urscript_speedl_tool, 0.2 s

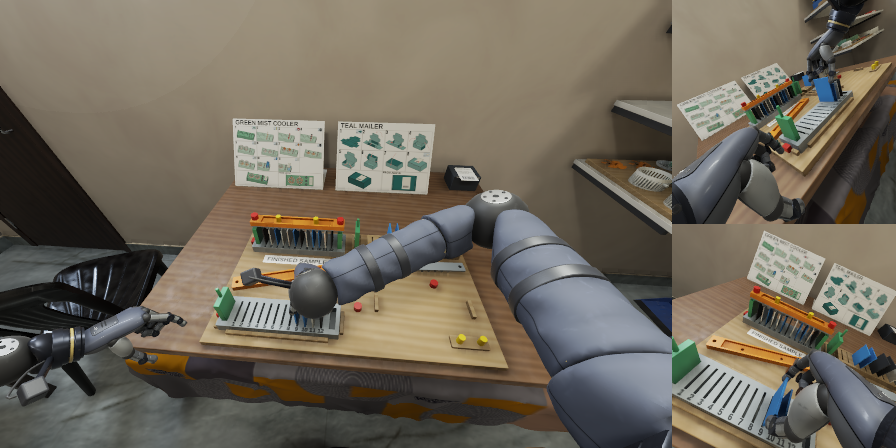R -93 507 318, -28 96 2, 8 1 100, 34, tips 15 13 124, 15 79 125, 7 45 63, -10 42 56, -22 42 51. L -378 555 239, 42 90 10, -52 32 -79, 47, tips 15 -4 124, 15 -88 126, 6 -43 74, -10 -40 66, -22 -39 59. Base. Head -10 41. Camera 1437, 0 66 75, 100 0 0

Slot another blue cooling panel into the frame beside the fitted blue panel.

speedl(in_tool([-0.008, 0.002, 0.026, 0.00, 0.00, 0.00]), a=5) # right
rq_move(205) # right
set_thumb([0.000, 0.000, 0.000]) # right
set_index([0.000, 0.000, 0.000]) # right
set_middle([0.000, 0.000, 0.000]) # right
set_ring([0.000, 0.000, 0.000]) # right
set_little([0.000, 0.000, 0.000]) # right
speedl(in_tool([0.000, 0.000, 0.000, 0.00, 0.00, 0.00]), a=5) # left
rq_move(131) # left
set_thumb([0.000, 0.000, 0.000]) # left
set_index([0.000, 0.000, 0.000]) # left
set_middle([0.000, 0.000, 0.000]) # left
set_ring([0.000, 0.000, 0.000]) # left
set_little([0.000, 0.000, 0.000]) # left
set_base([0.000, 0.000, 0.00])
set_head([0.00, 0.00])
